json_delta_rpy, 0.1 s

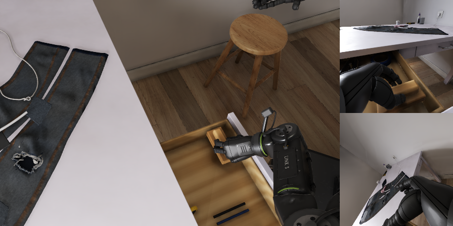R 443 -7 1066, 34 93 -12, 90 -36 -26, 81, tips 13 -10 103, 18 89 104, 3 90 105, -11 90 102, -24 88 86. L 451 173 707, 40 -46 -79, -71 -70 5, 20, tips 13 -23 104, 21 -56 105, 5 -56 105, -9 -36 47, -19 -35 43. Camera 452 646 1494, 19 -53 -82, -93 -37 3

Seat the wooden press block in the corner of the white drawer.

{"left": {"position": {"x": -0.9, "y": -2.9, "z": -7.0}, "rotation": {"roll": 0.9, "pitch": 0.6, "yaw": 0.0}, "grip": 0.07}}
